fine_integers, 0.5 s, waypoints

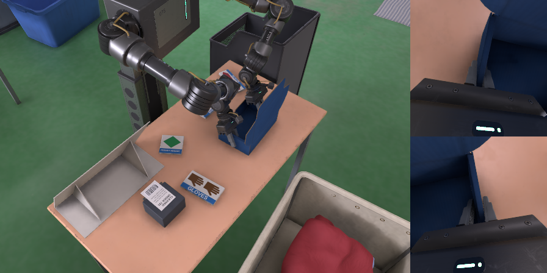R 504 -95 34, 47 -12 -87, -1 -99 13, 21. L 510 143 28, 46 -1 -89, -3 -100 -1, 9. Base. Camera 935 -927 1252, -36 51 -78, 82 57 -1
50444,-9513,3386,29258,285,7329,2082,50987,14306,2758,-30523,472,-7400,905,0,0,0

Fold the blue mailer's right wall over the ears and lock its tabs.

50479,-9819,3055,29374,151,7353,705,51027,13888,2546,-30570,503,-7589,619,0,0,0
